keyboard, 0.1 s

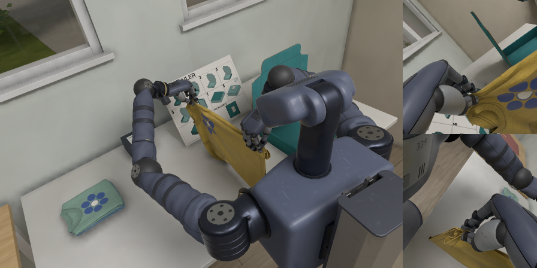R 93 628 664, 2 100 2, -82 3 -57, 0, tips 15 37 125, 22 50 126, 7 51 126, -12 47 122, -28 49 109. L -121 628 970, 34 91 24, -75 42 -52, 0, tips 16 -41 124, 22 -55 127, 2 -49 125, -12 -47 122, -28 -49 109. Base. Camera 902, -9 63 77, 99 14 0

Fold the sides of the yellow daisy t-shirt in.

R> a10 f9 s6 L> a10 f9 s6
